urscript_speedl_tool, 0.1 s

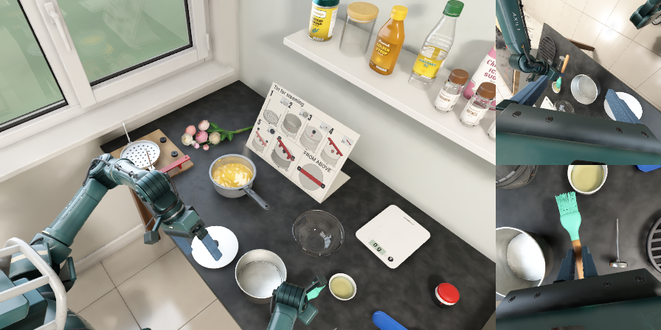R 153 1005 363, 23 94 25, 72 1 -69, 14. L -109 789 417, 48 81 -34, -69 59 43, 110. Base. Camera 1091, 1 75 67, 100 -1 0

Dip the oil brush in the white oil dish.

speedl(in_tool([0.000, 0.000, 0.000, 0.00, 0.00, 0.00]), a=5) # right
rq_move(254) # right
speedl(in_tool([0.035, -0.041, 0.005, -0.09, -0.14, 0.00]), a=5) # left
rq_move(0) # left
set_base([0.000, 0.000, 0.00])
